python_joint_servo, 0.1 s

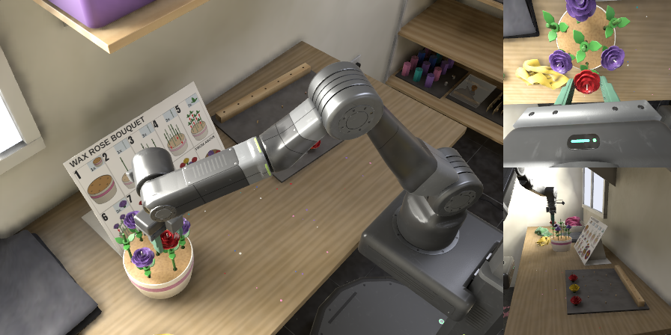R joints -60 49 56 0 74 57, 430 513 1052, 1 0 -100, 5 -100 0, 48. Torso joints 525. Base. Camera -121 824 1988, 45 -47 -76, -72 -69 0
arm.servo_j([-1.049, 0.864, 0.986, -0.002, 1.284, 0.997])
arm.gripper.move(0.048)
torso.move(0.525)
base.move(0.000, 0.000, 0.000)

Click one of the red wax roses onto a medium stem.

arm.servo_j([-1.049, 0.855, 0.977, 0.000, 1.309, 0.996])
arm.gripper.move(0.042)
